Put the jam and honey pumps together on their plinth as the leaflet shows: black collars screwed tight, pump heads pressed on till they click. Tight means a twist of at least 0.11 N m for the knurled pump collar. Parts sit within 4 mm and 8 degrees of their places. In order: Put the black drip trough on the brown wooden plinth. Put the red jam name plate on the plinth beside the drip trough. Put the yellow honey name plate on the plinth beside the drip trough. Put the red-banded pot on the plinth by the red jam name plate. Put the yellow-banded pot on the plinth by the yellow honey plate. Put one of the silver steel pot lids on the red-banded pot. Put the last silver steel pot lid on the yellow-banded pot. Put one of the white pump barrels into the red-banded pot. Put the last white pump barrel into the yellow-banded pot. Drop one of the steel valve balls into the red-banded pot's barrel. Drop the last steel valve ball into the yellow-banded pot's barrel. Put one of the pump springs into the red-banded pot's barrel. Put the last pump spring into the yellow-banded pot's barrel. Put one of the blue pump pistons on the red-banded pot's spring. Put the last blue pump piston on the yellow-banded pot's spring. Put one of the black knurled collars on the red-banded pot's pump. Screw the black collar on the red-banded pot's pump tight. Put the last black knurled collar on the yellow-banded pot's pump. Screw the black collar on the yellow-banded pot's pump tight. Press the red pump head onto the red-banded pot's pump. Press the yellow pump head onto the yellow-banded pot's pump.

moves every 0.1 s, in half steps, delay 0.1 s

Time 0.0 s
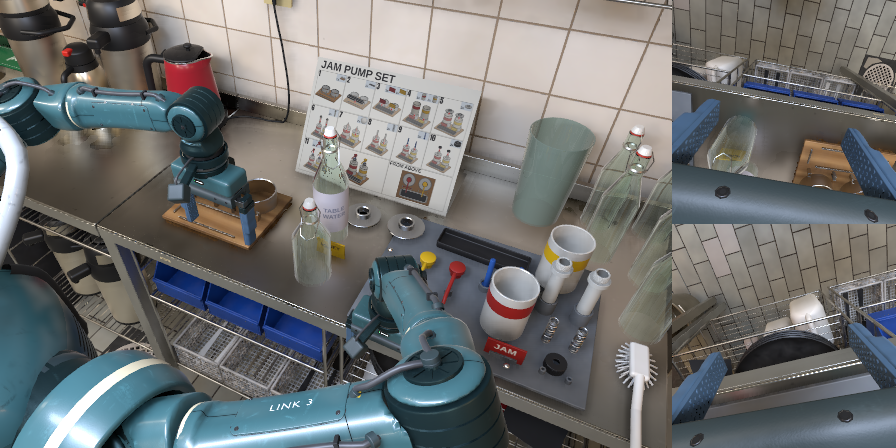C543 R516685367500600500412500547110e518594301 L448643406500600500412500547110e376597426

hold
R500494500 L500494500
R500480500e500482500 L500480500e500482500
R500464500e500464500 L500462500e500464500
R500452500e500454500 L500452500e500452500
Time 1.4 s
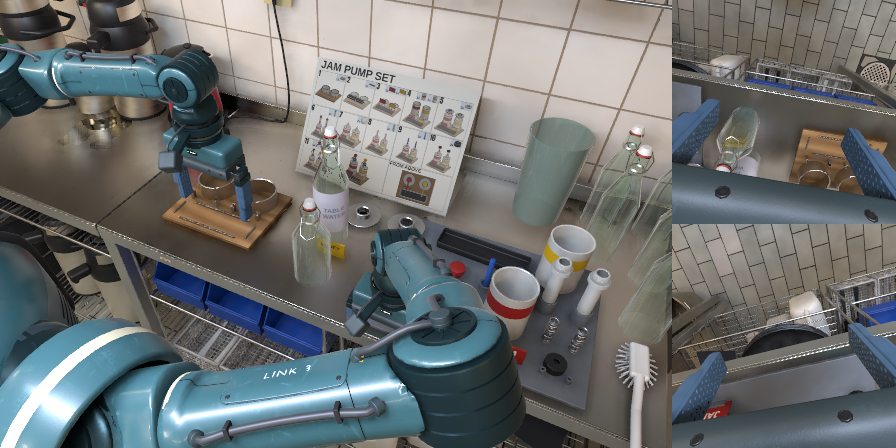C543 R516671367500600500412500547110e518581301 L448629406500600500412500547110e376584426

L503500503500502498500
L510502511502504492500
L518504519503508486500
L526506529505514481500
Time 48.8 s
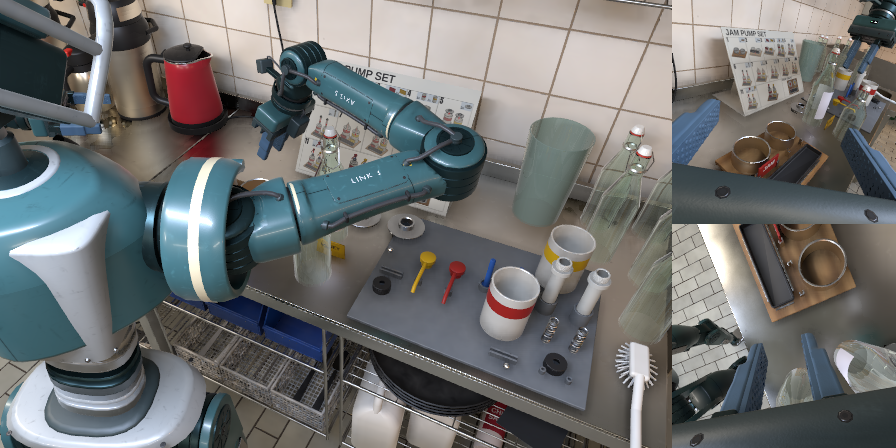C543 R465636455463591521555503583030e537599388 L375635487598511515515500401110e282619415

R569494470505494512500
R568502476505496512494
R585522474508496517500
R600544471514496520500
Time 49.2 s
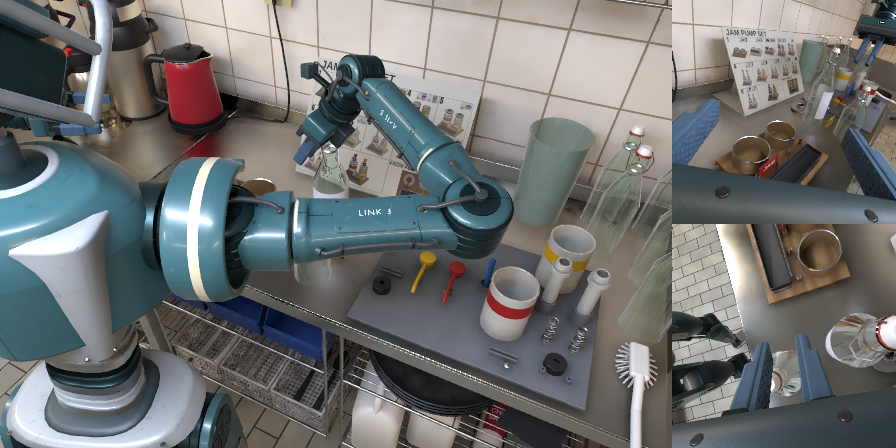C543 R483635447452585523549504587020e540605363 L375635487598510515515500401110e282619415

R590570479517496521500e490524417 Le500498500
R564586491516496518500e491516452
R537578501511498513500e495510478 L500500502
R520566503508498508497
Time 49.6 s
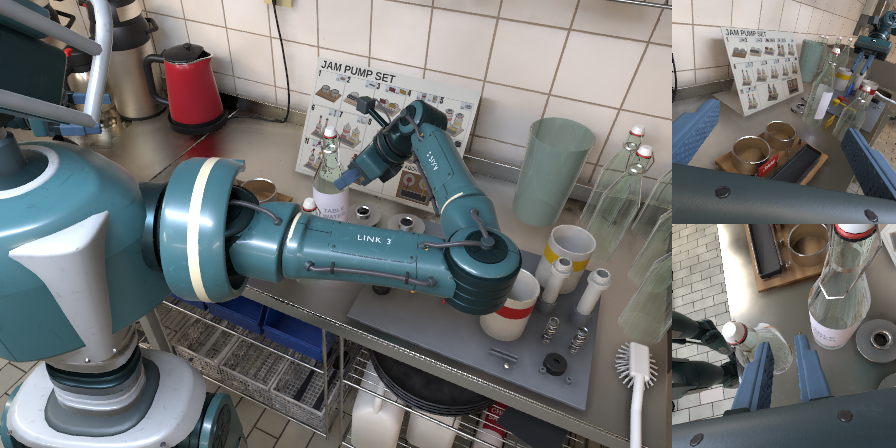C543 R499650444440574529546502589020e538609351 L375635487598511515515500401110e282619415

R513576505509498506500
R515598506510498509500
R516610504510498509500
R512610503509498506500
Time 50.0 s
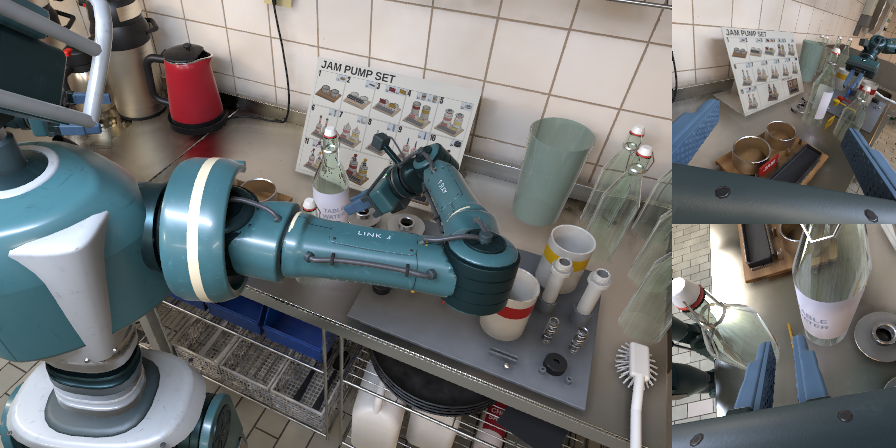C543 R502668445434568532544500590017e539609355 L375635487598511515515500401110e282619415

R504598499
R501578496502500500500
R499544498
R500516500
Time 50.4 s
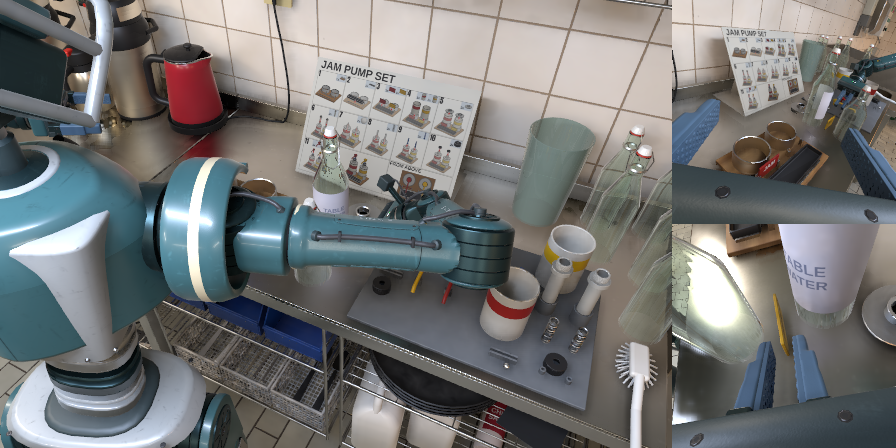C543 R503687445431565533543499590017e540609363 L375635487598511515515500401110e282619415

R500502500
hold
R498502500
R488510505500498500500
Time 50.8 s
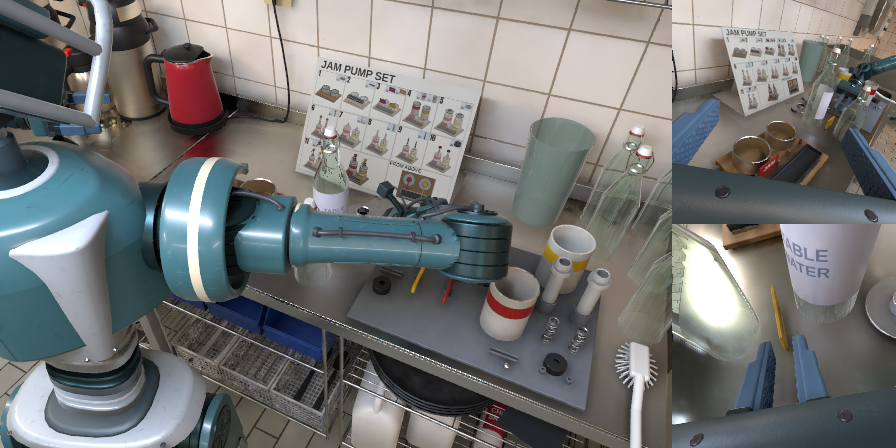C543 R503688445432565534543499590017e540609363 L375635487598511515515500401110e282619415

R475520508500496502500
R473524510
R477524511
R479522511
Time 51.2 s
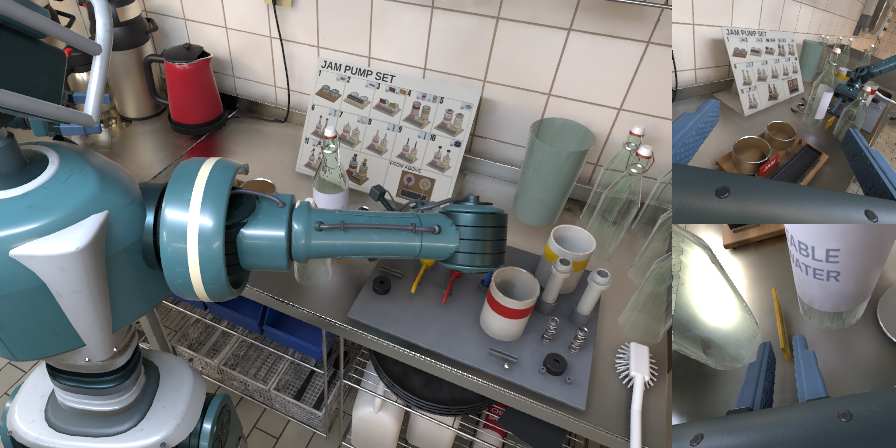C543 R498691446430564532541499591017e540609368 L375635487598511515515500401110e282619415

R481520510
R488512505
hold
hold
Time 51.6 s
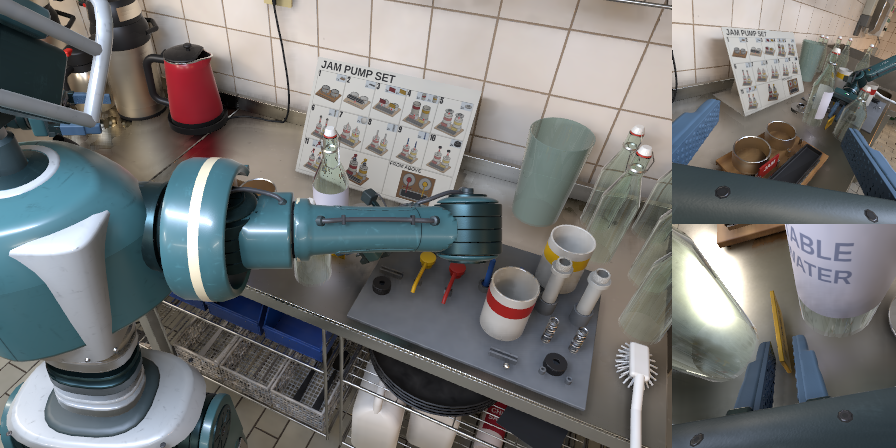C543 R495695448430564532541499591017e539610372 L375635487598511515515500401110e282619415

R498500500500500500482
hold
R500500500
hold
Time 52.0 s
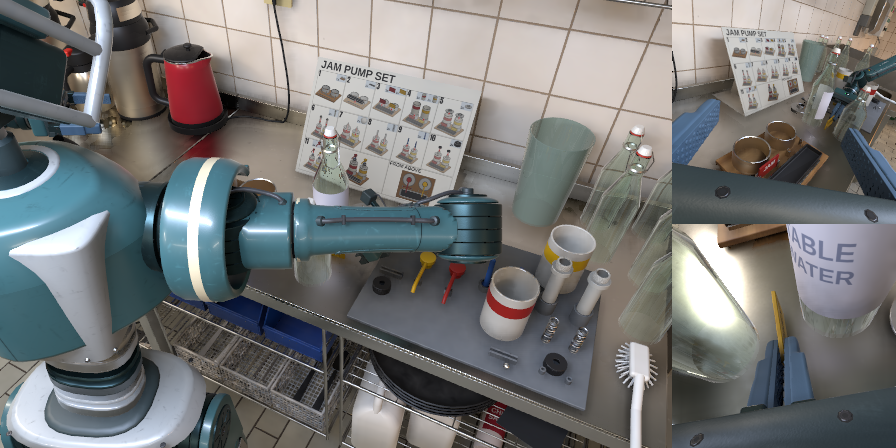C543 R494695448430564532541499591003e539610372 L375635487598511515515500401110e282619415

hold
hold
R512482495
R524466487
R545462476
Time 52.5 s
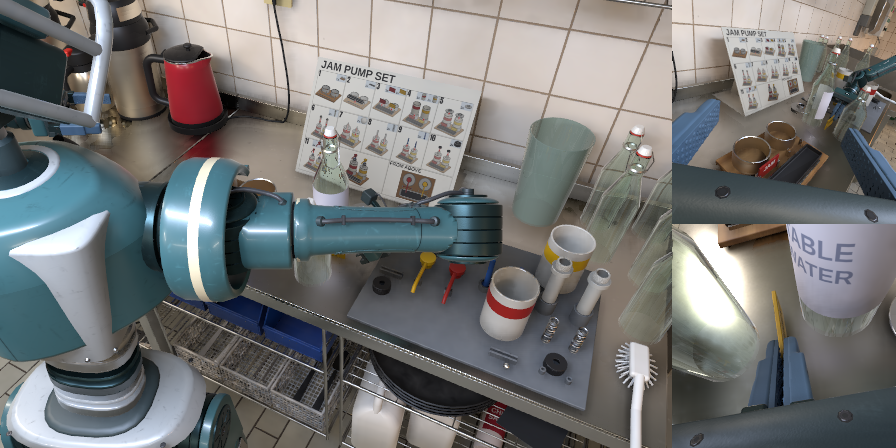C543 R496692447430564532541499591003e540609368 L375635487598511515515500401110e282619415

R560472466
R572484460
R574492461
R574498461502498500500
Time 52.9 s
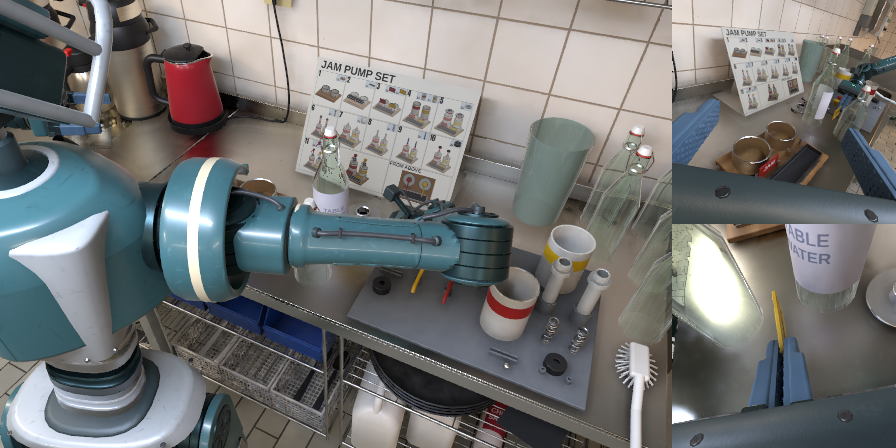C543 R509687440431564532542499591003e539608360 L375635487598511515515500401110e282619415

R572500460
R565502463
R555502470
R532502481
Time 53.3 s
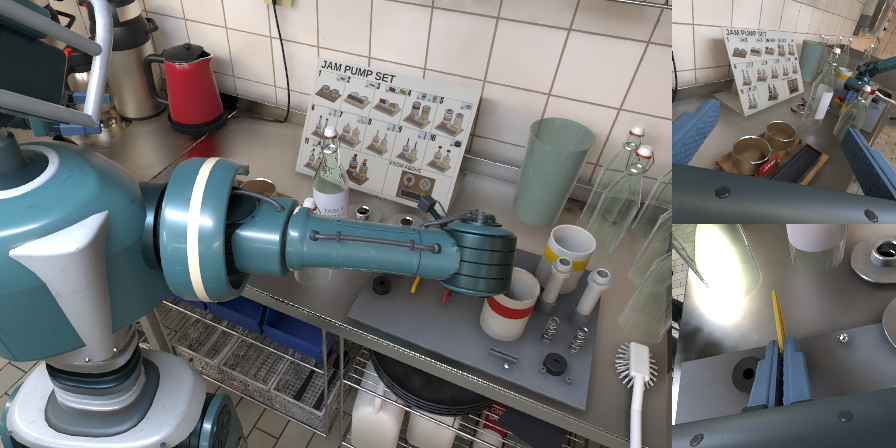C543 R524688433430564532541499591003e539608357 L375635487598511515515500401110e282619415

R512502495
hold
hold
R500504500
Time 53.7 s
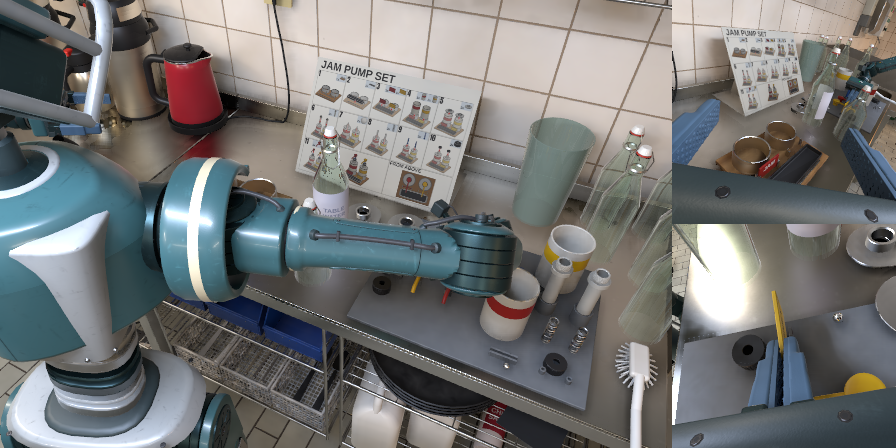C543 R527688431430564532541499591003e539608358 L375635487598511515515500401110e282619415

R502508500500502498500
R502510500
R500510500
R500510500
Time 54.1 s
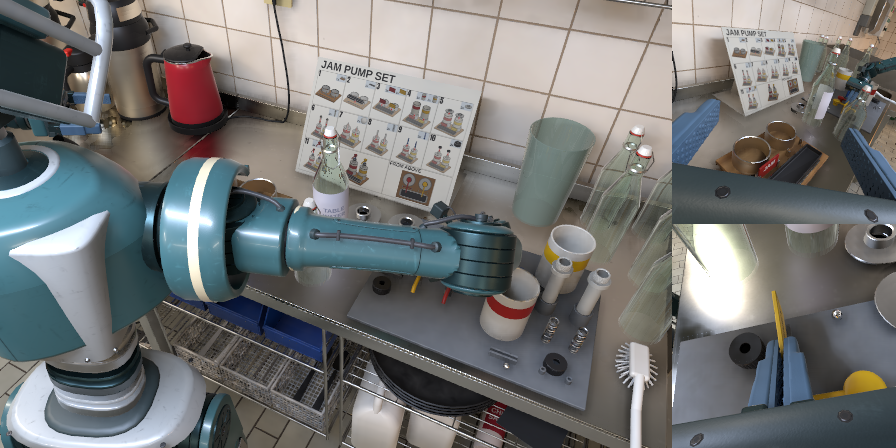C543 R527689431431565532541499591003e539608358 L375635487598511515515500401110e282619415

R500510500
R500512500
R502514500
R502512500
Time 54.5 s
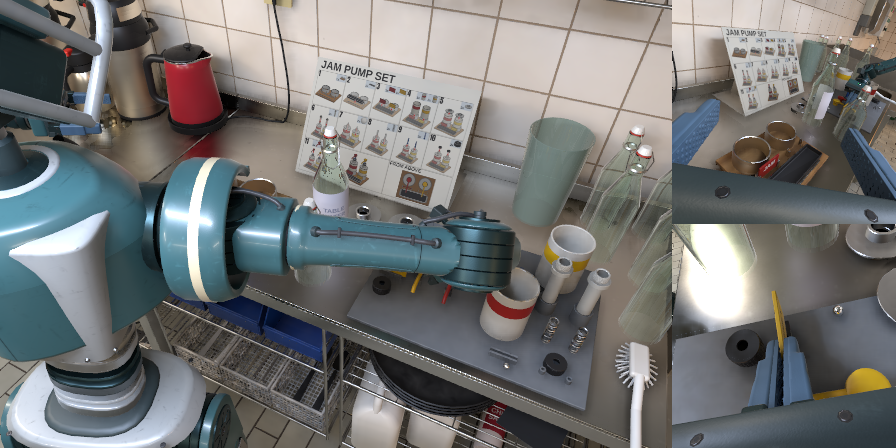C543 R527692431431564532541499591003e539609360 L375635487598511515515500401110e282619415

R500508500
hold
hold
hold
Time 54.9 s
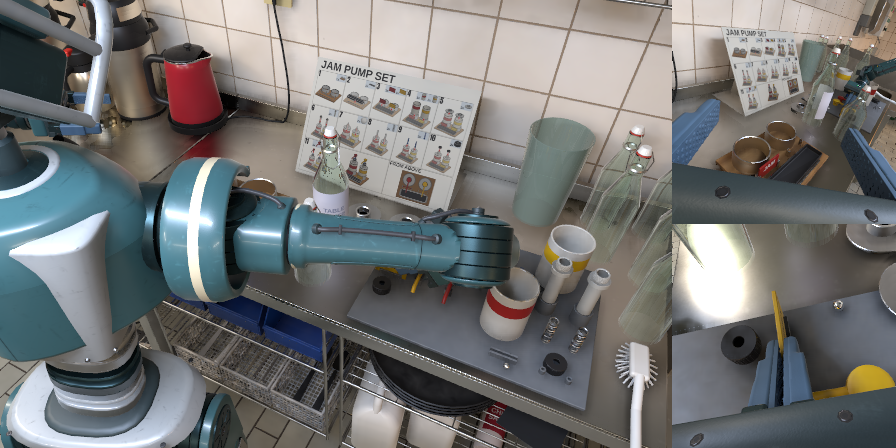C543 R527693431431564532541499591003e539609361 L375635487598511515515500401110e282619415

R502500500500500500517
hold
hold
hold
hold
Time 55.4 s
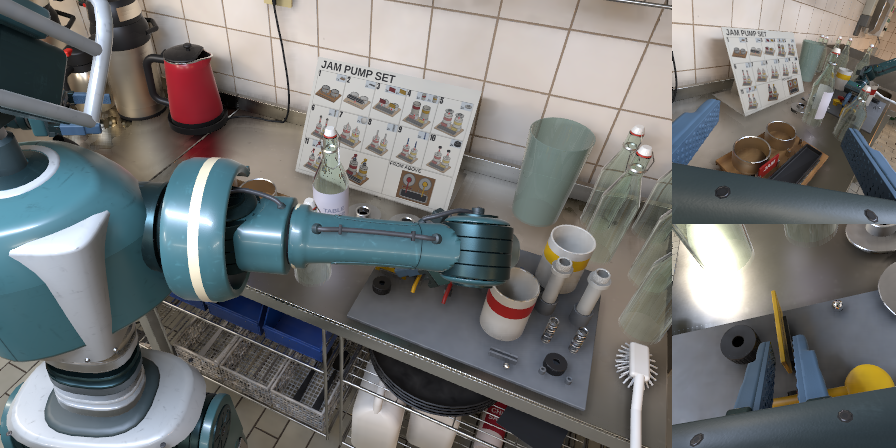C543 R527693431431564532541499591020e539609361 L375635487598511515515500401110e282619415

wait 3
R498470500
R499442506498500500500
R506432533493508494500
R514444565486514488500
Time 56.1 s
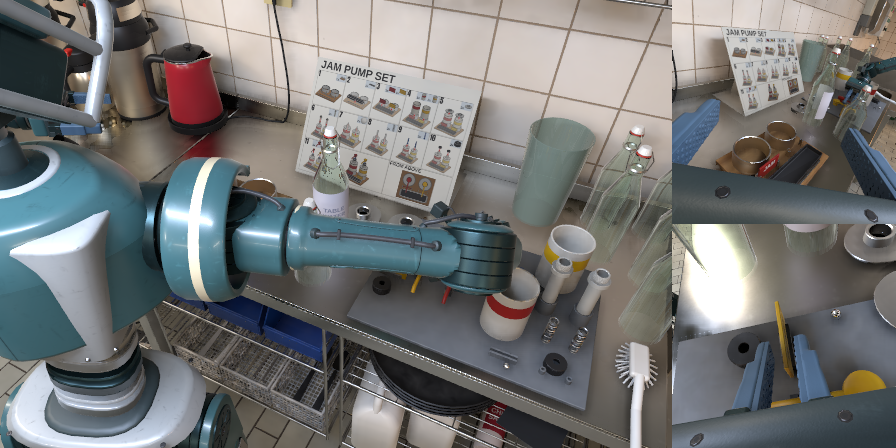C543 R527686432432565532542499591020e539608356 L375635487598511515515500401110e282619415

R522470600477522484500
R527496622470530480508
R524506628467540477500
R519502620467546475513
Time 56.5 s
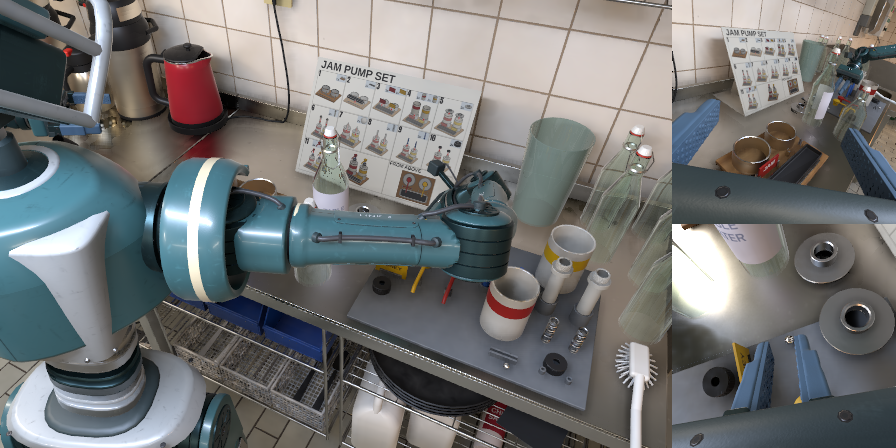C543 R531680451444577531555506583025e540608367 L375635487598511515515500401110e282619415

R510494591471546476500
R502486556476542482514
R495482530479540484500
R488480514479540484517e497480514
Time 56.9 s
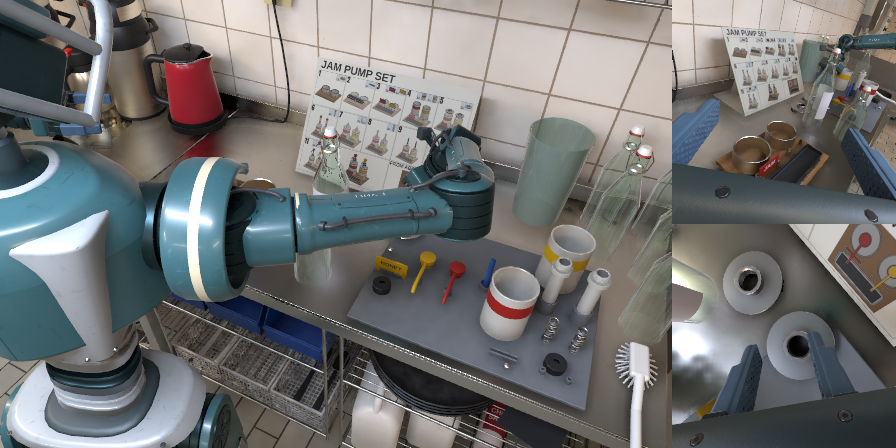C543 R533678471470591528582510557050e538607383 L375635487598511515515500401110e282619415

R483476496477540484500
R478470480477540484511
R481472468481536485500
R481476460484530490508
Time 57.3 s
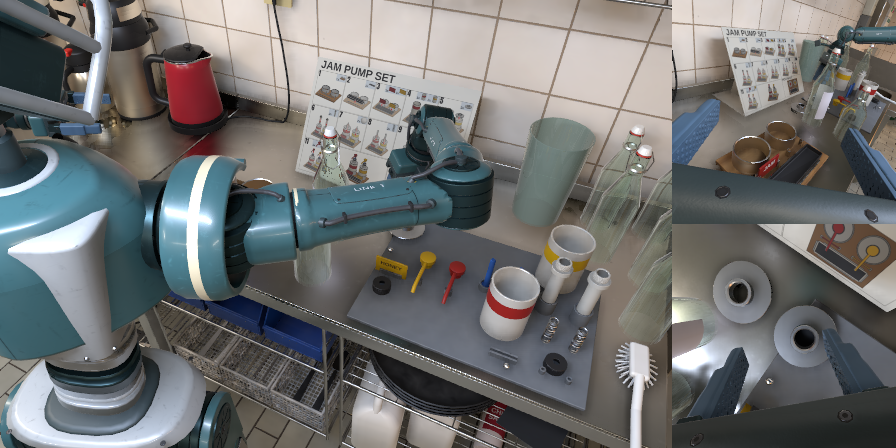C543 R530673470486597521594506534070e538604384 L375635487598510515515500401110e282619415

R479486435482540491500
R477492412477552492500
R481502413481552495500
R487512427486546499500
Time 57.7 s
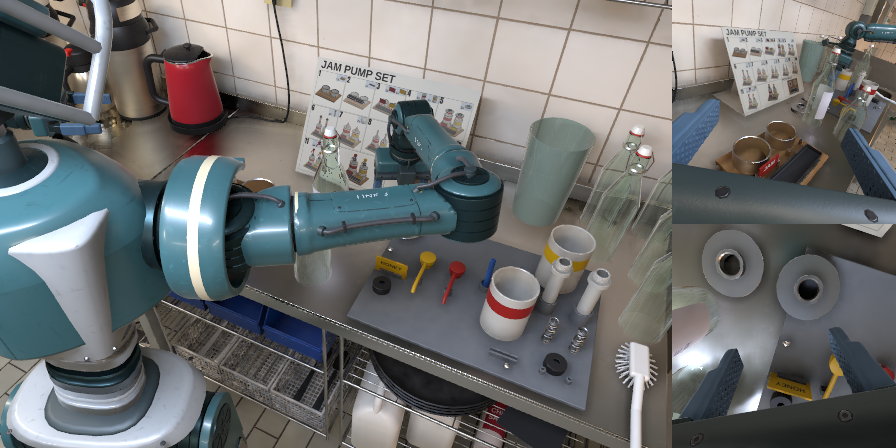C543 R526669455500599510600500499078e539605374 L375635487598510515515500401110e282619415

R491524428489544501500
R492528426489544501500
R491532428491538502500
R490532440493528502500e495514455
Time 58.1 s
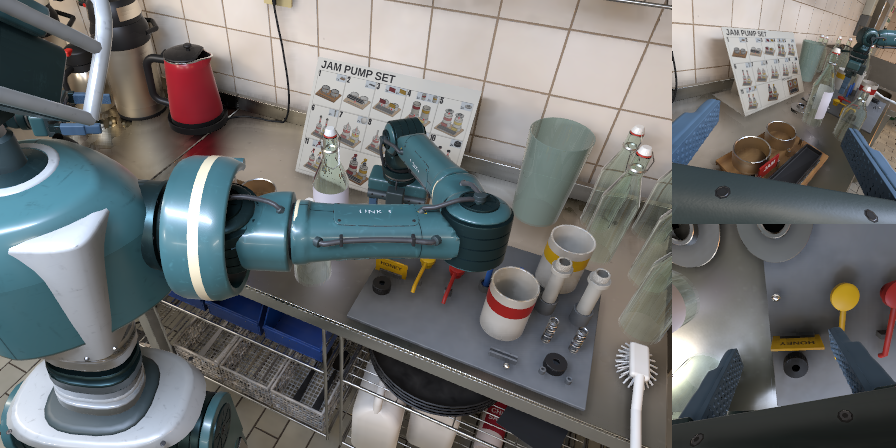C543 R524674440502600503595499468078e540607363 L375635487598511515515500401110e282619415

R494522466e495512472
R499508489498504500500
R500500500500502500500
hold
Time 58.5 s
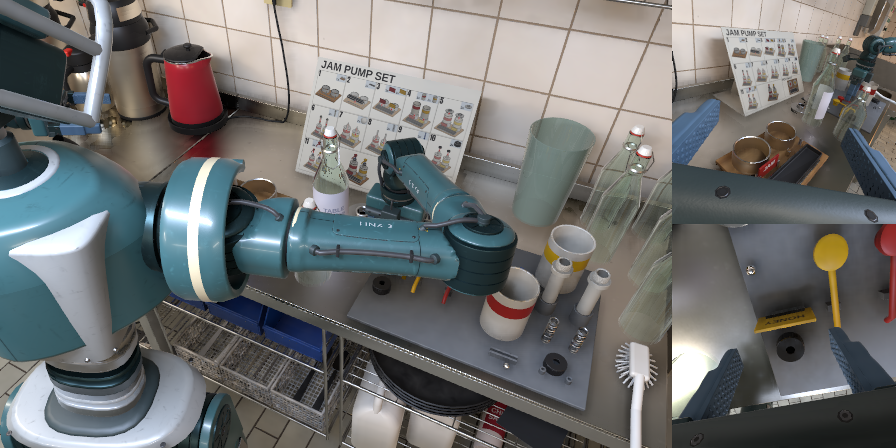C543 R524678434501600501591499459078e539608360 L375635487598511515515500401110e282619415

R500504500
R502524500
R504544501
R503552503
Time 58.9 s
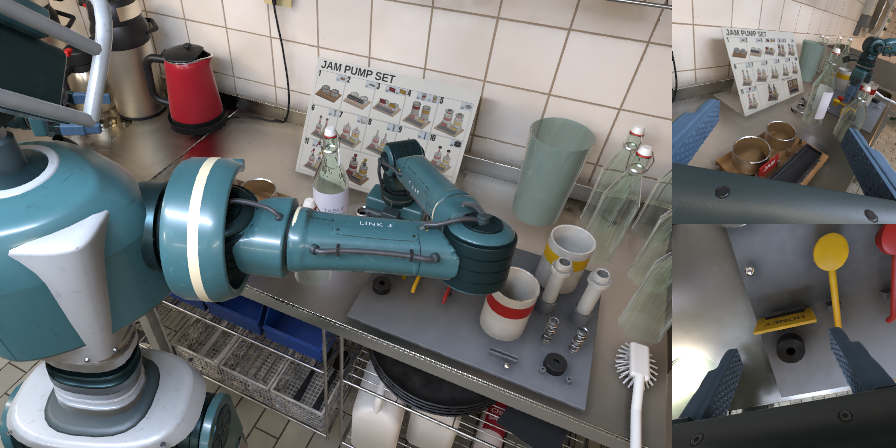C543 R524681434501600501591500458078e539608361 L375635487598511515515500401110e282619415

R503548503500502498500
R502542500
R502536500
R500522498
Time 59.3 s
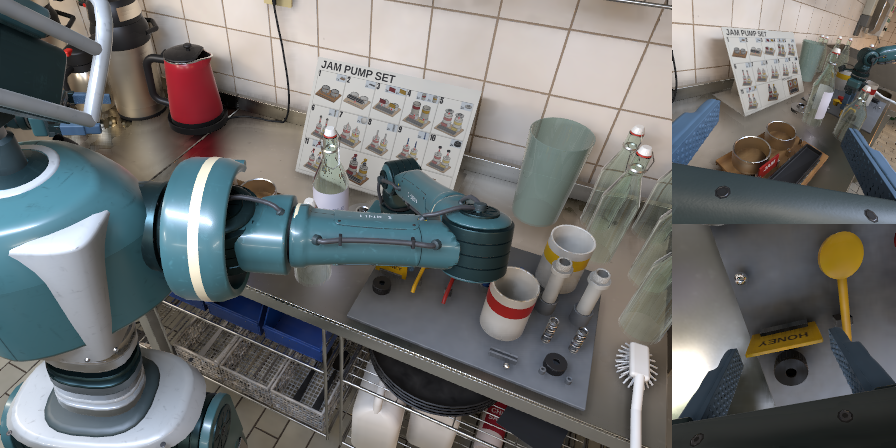C543 R524691434501600501591499458078e540608365 L375635487598511515515500401110e282619415

hold
R500500500
R500500500500500500460
R500500500500500500460
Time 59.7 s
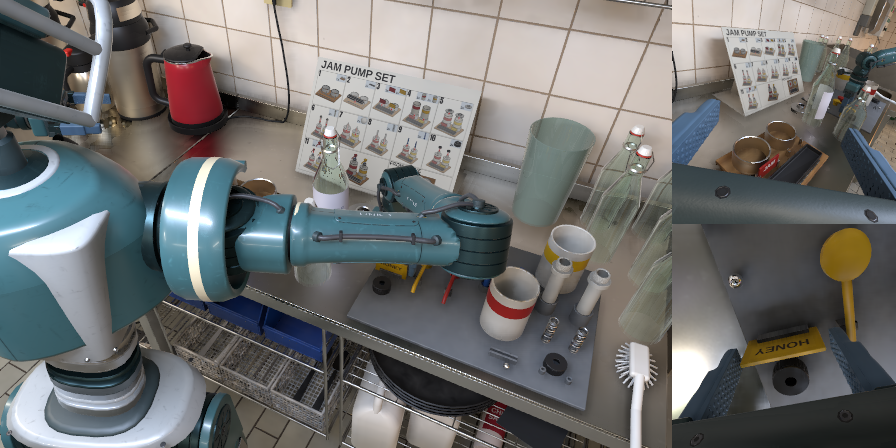C543 R524693434501600501591500458078e540608365 L375635487598511515515500401110e282619415

R500500500500500500460
R500500500500500500490
R500500500500500500490
R500500500500500500490
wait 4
R500470502
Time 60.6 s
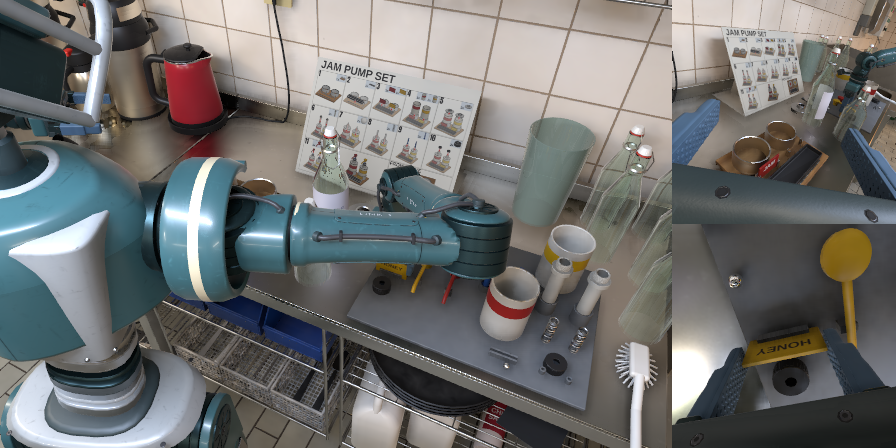C543 R524693434501600501591500458069e540608365 L375635487598511515515500401110e282619415

R497436503502498500500
R487406509506494501500
R475390516510492502500
R462380528516486504500
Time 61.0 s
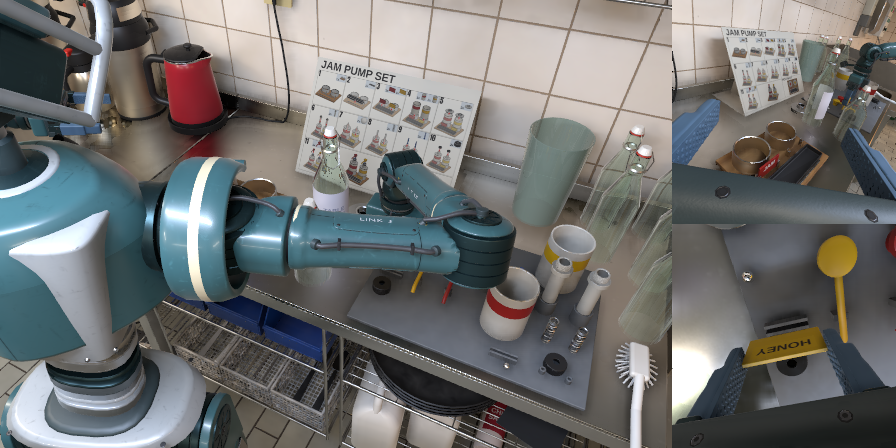C543 R523678435501600504592501460069e539608359 L375635487598511515515500401110e282619415

R453378538519482505500
R445378540521476505500
R434380539519470507500
R416392532514460512500
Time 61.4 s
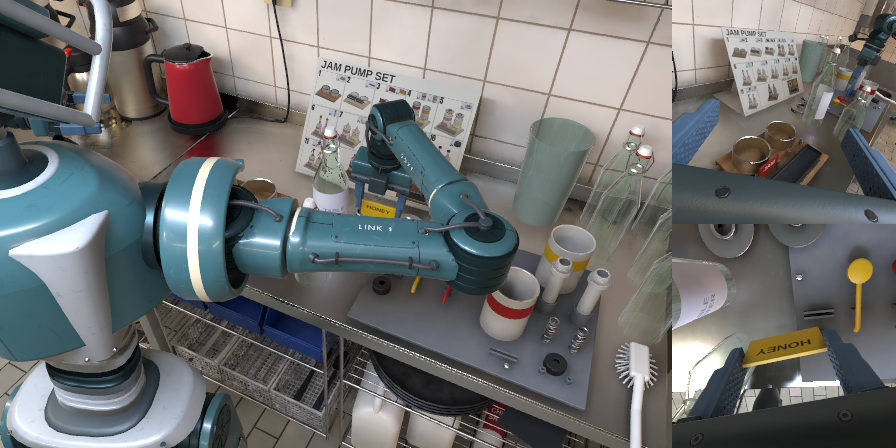C543 R512653442496598518596508474069e539607361 L375635487598511515515500401110e282619415

R399406526509448515500
R389428515500438515500
R389450505494434515500e491458576
R411472500491444510500
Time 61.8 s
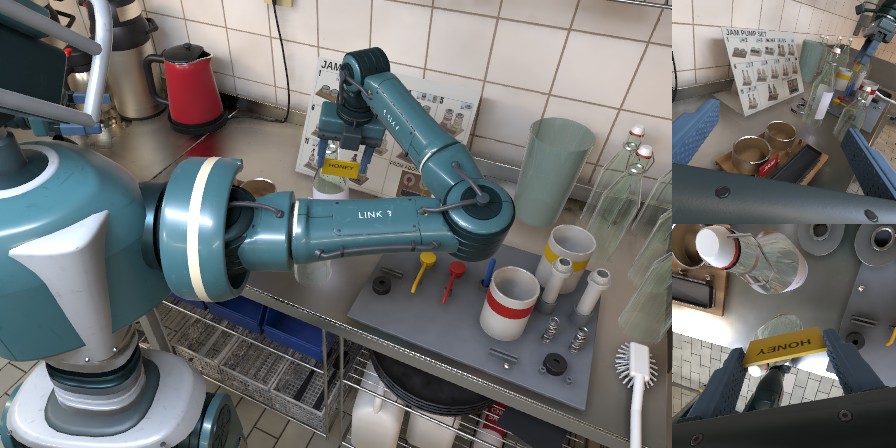C543 R491635446481597516598517513069e539600375 L375635487598511515515500401110e282619415

R434484500492458506500
R426496500487460503500
R406500505484458500500
R389512522479470495500
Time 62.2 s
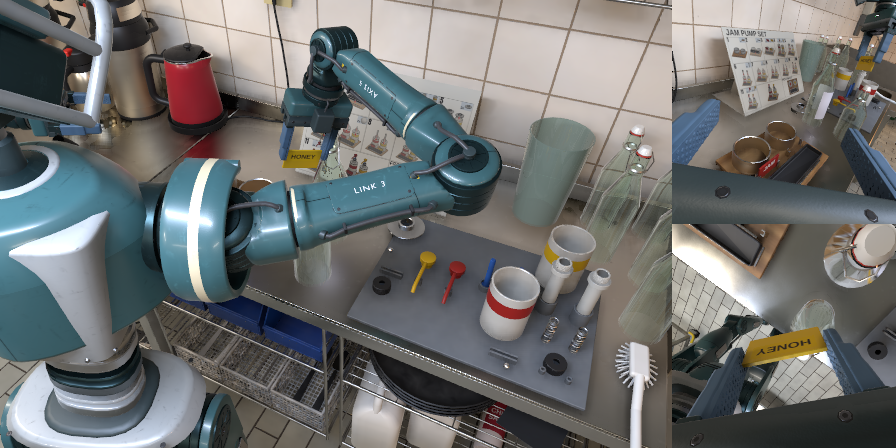C543 R475632445475597500588523542069e535593391 L375634487598511515515500401110e282619415

R385524537478490488500e430458633
R400538547480516483500e420462620
R421544552482534481500
R445540546487538484500
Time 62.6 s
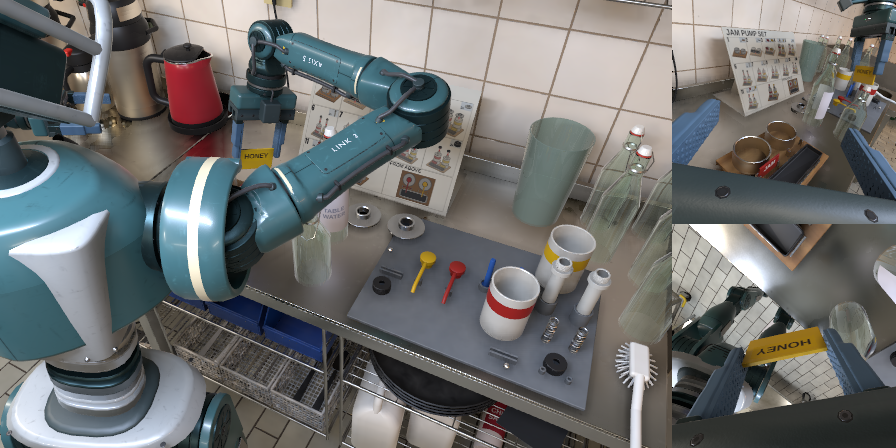C543 R453638453484597484589521540069e519586416 L375635487598511515515500401110e282619415

R463534540491538485500
R461546550491550485500
R449564562488564483500
R450582568494568482500
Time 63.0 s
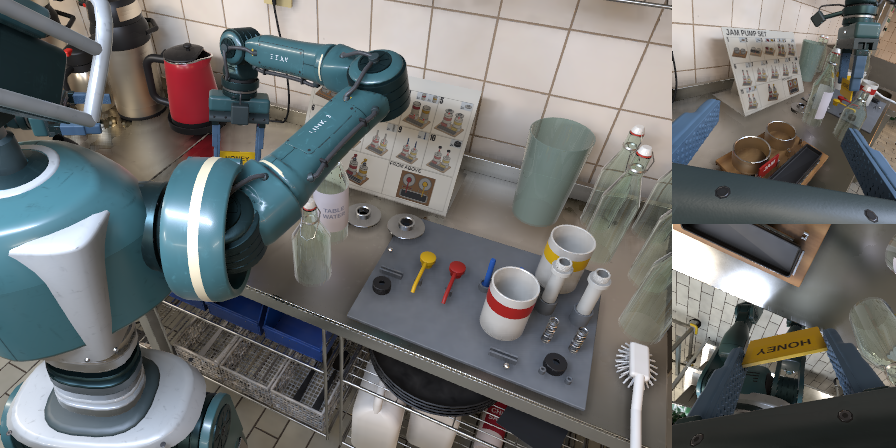C543 R443648462488597480599513508069e507587428 L375635487598511515515500401110e282619415

R464588563504562483500
R484574546512544486500
R499560529517528490500
R510568525522522487500
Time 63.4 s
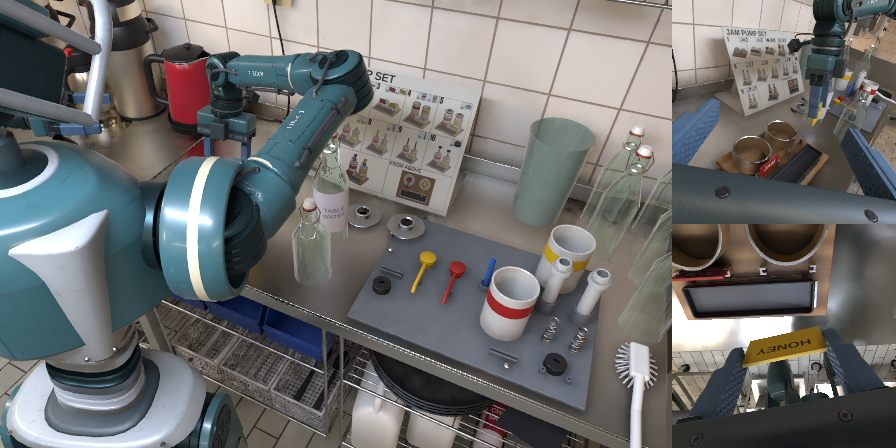C543 R436663473492599487595504471069e498591435 L375635487598511515515500401110e282619415

R516586525524520485500e487512509
R520586517517514488500
R520572509510508492500
R514542503505504497500
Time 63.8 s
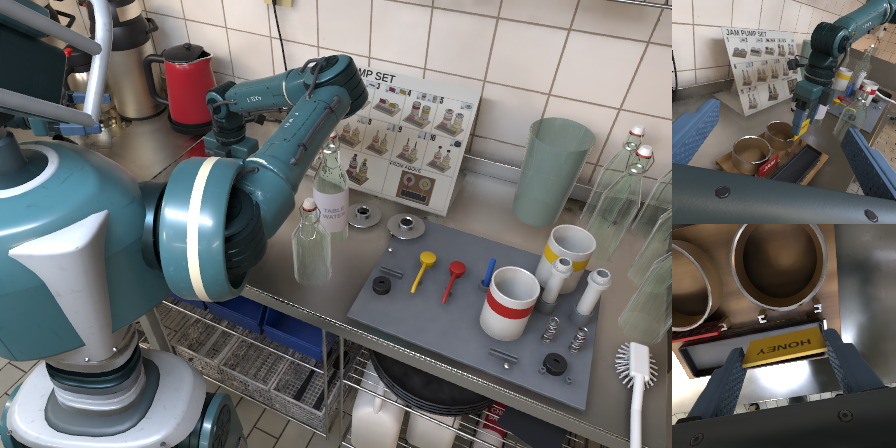C543 R439680477499600501592502460069e496595437 L375635487598511515515500401110e282619415

hold
R500500500
hold
hold
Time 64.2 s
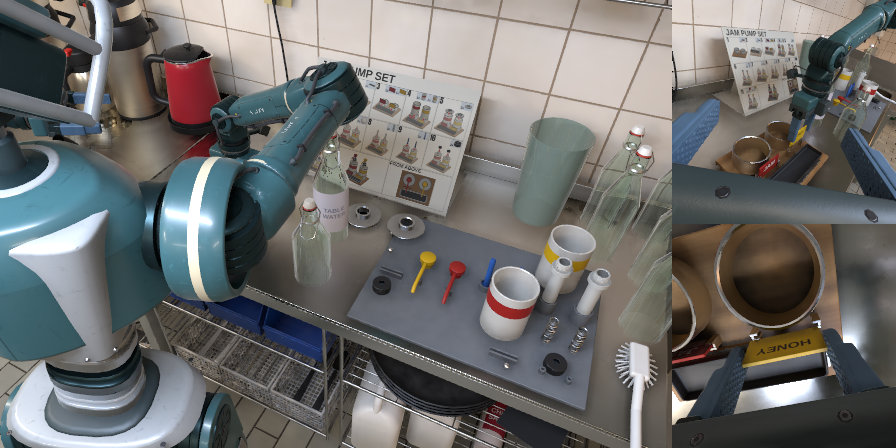C543 R439683478499600503591502459069e496596437 L375635487598511515515500401110e282619415

R500506500
R499512498499500498500
R499514498
R499510498500500500500
